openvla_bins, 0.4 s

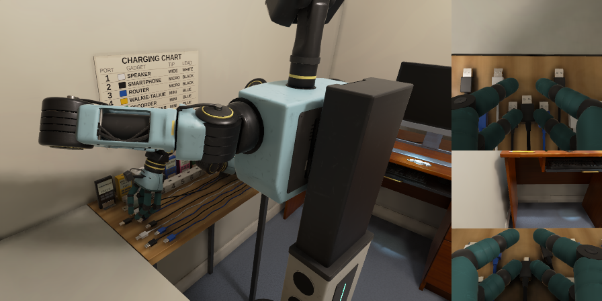R 64 65 1175, 58 10 81, 75 31 -58, 13, tips 19 -15 131, 19 14 131, -19 11 129, -19 -13 130. L -255 184 827, -32 94 9, -75 -31 59, 17, tips 19 17 131, 19 -16 131, -19 -12 130, -19 15 131. Base. Camera 579, 5 -91 -42

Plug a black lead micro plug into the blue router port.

128 128 129 128 128 128 29 128 128 128 128 128 128 128 128 128 128 128 128 136 125 137 128 128 128 38 128 128 128 128 128 128 128 128 128 128 128 128 128 128 128
